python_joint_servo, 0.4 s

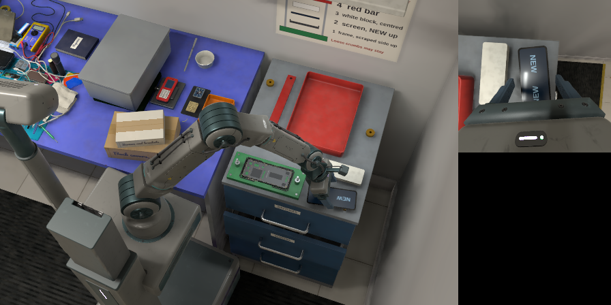R joints 53 36 1 106 -33 18 -127, 387 -485 46, 10 -40 -91, -97 -25 0, 86. Torso joints 427. Base. Camera -461 -603 1689, 44 25 -86, 43 -90 -4
arm.servo_j([0.933, 0.631, 0.019, 1.850, -0.580, 0.314, -2.222])
arm.gripper.move(0.086)
torso.move(0.427)
base.move(0.000, 0.000, 0.000)

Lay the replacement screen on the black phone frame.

arm.servo_j([0.923, 0.680, 0.000, 1.827, -0.594, 0.284, -2.206])
